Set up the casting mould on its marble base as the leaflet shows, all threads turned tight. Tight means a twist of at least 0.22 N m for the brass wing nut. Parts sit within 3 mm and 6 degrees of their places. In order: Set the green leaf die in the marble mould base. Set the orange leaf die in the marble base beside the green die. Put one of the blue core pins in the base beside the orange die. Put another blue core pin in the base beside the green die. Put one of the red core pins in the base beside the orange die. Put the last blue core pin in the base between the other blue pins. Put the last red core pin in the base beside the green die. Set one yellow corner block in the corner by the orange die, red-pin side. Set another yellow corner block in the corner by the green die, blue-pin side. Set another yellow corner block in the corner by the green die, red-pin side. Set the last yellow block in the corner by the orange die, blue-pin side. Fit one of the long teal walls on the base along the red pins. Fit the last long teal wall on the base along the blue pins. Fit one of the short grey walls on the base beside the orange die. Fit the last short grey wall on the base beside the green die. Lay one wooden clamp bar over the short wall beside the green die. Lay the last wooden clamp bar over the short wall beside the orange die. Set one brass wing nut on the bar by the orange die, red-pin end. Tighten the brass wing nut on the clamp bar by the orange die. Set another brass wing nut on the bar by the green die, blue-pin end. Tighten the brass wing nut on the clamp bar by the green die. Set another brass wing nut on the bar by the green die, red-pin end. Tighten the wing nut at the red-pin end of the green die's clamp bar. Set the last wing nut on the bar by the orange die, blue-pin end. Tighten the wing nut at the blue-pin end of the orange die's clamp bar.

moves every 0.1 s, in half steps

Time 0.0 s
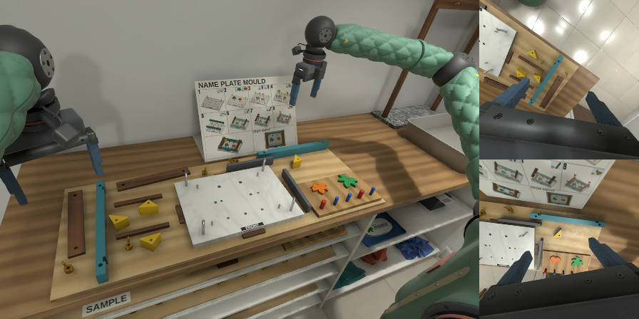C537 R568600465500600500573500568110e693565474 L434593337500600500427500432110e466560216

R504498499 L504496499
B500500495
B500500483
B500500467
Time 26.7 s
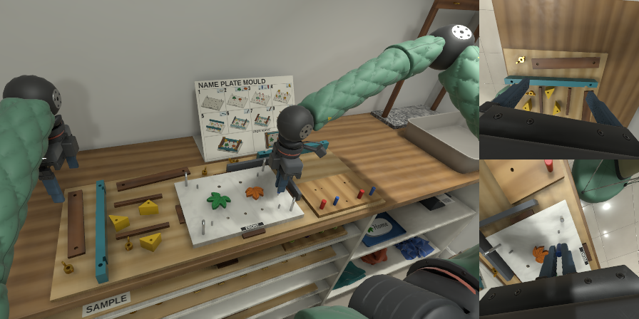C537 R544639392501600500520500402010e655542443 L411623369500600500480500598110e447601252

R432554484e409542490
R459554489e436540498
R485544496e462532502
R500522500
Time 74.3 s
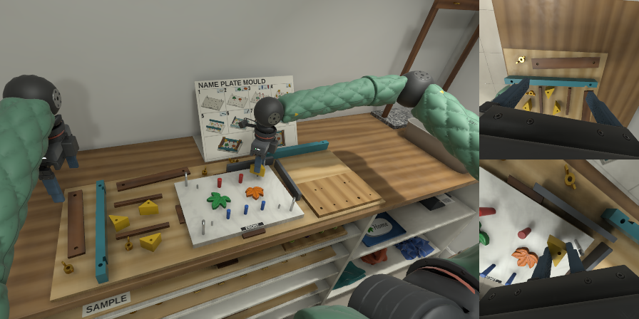C537 R534650429500600501539499592028e657578458 L411623369500600500480500598110e447601252

R502506499
R502508499
R502508499
R502506499
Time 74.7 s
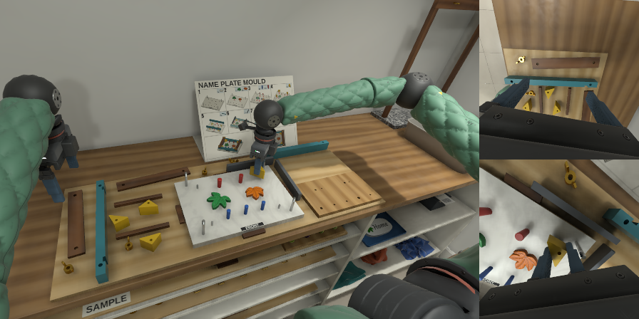C537 R534652429500600501539499592028e657579458 L411623369500600500480500598110e447601252

R502506499
R501506498
R501504498
R502500499
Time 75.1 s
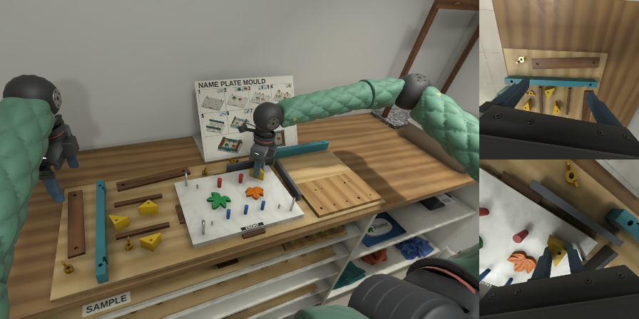C537 R534654429500600500539500592028e656580458 L411623369500600500480500598110e447601252

R502498499500500500510
R502498499500500500505
hold
hold
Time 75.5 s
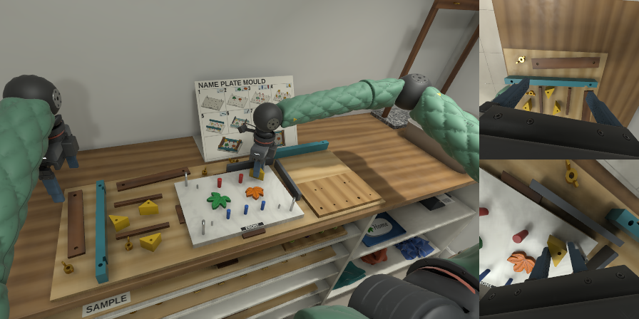C537 R534654429500600500539499592033e656581458 L411623369500600500480500598110e447601252

hold
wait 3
R502476499 L513508499500504500460
R504454499 L527522499500508500460
R510430503500506500500 L542538497500512500460
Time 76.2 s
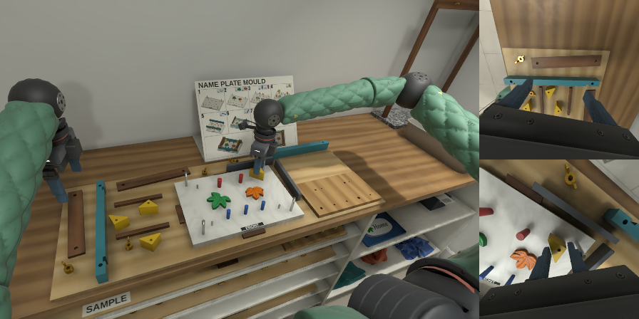C537 R534650429500600501539499592033e657578458 L413625369500600500482500598087e447602251

R521414506500516500500 L555552496500516500460
R543410518500534500500e536454497 L561562497500518500474
R564418525500552500500e556450498 L565564497498518499500
R580434534499568502500e573454499 L563560498500518500500
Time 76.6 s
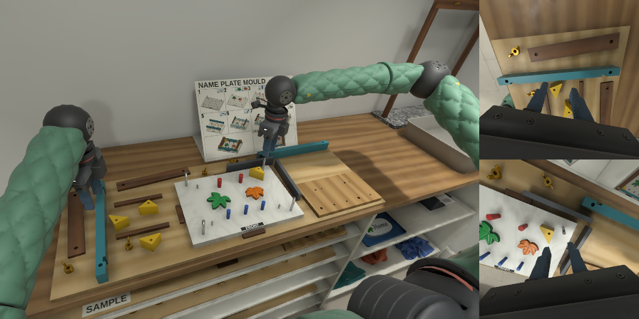C537 R543632433500600501560499580033e667568457 L426639369500600500495500600043e448607247

R591452539499580502500 L554554498500516500500
R596468542500586500500 L540542498500512500500
R600478543500588500500e590474497 L527526499500508500500
R602488544498590499500e590480495 L515510498
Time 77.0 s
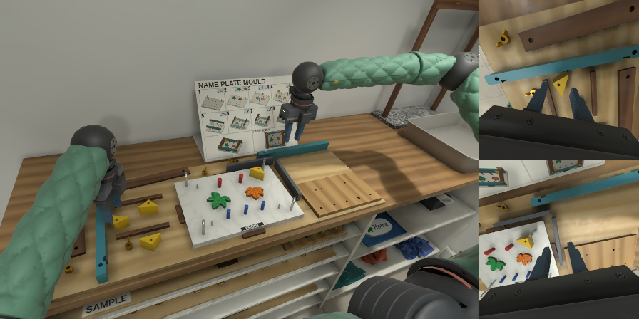C537 R562625442499600501595500531033e688560457 L434648369499600500504500600043e449611244

R602492546498590499500e591482491 L507500498501502498500
R602494544500590500500
R600494543500590500500
R600494543500588500500e585490483
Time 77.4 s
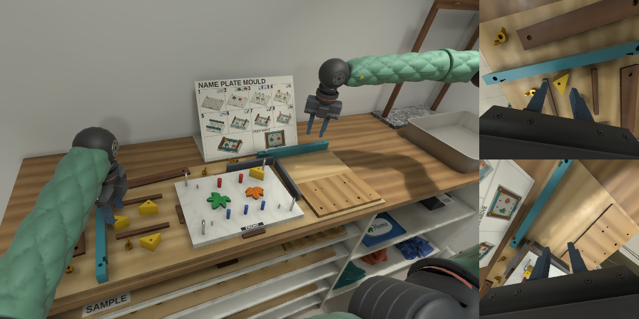C537 R581624450499600500596501472033e711556454 L435649369500600500505500600043e449611244

R600496543500588500500e582490478
R596494542500584500500e577492477
R588496536498576499500e565498480
R569494529498560499500e548498484
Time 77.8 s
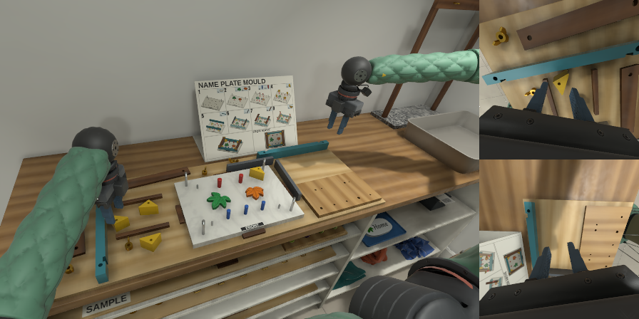C537 R604624461499600500554500416033e730554448 L435649369500600500505500600043e449611244

R545496518500538500500
R523498508501520498500 L501498498
hold
hold
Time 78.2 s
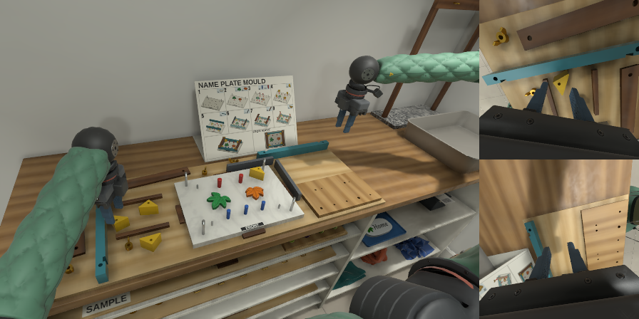C537 R610624463500600500538500408033e735553446 L435649369500600500505500600043e449611244

hold
L502514499499500502500
L500534500
L500544500
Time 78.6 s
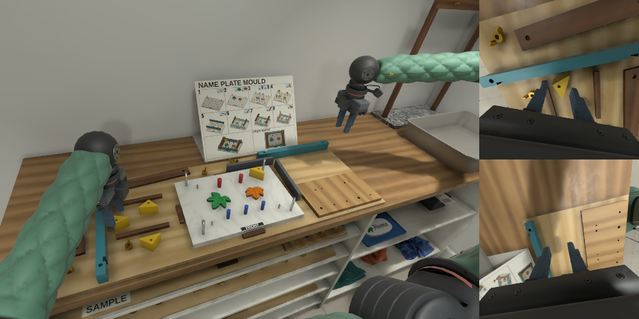C537 R610623463500600500538500408033e735553446 L434653369500600499505501600043e449611244

L501538498
L502520499
hold
hold
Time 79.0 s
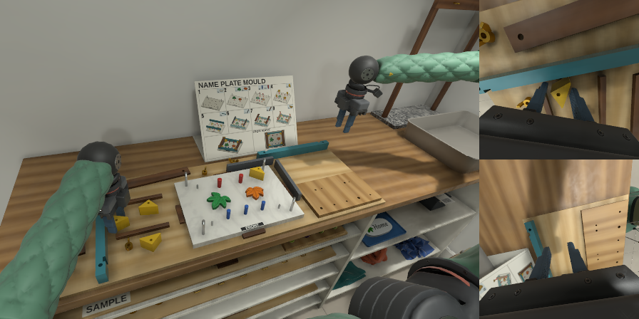C537 R610623463500600500538500408033e735553446 L434659369500600500505500600043e449612244

L502496499500500500460
L502496499500500500460
L502496499500500500460
hold
hold
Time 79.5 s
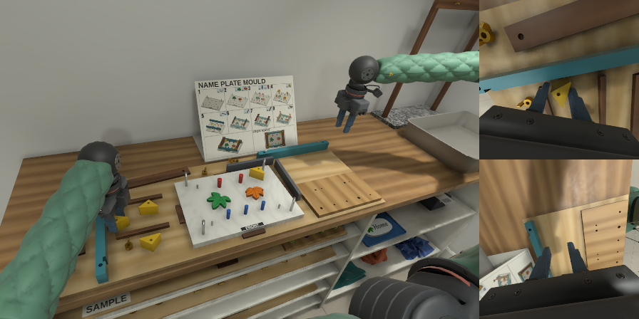C537 R610623463500600500538500408033e735553446 L434658369500600500505500600029e449612244

L502496499502500501462
hold
hold
hold
hold
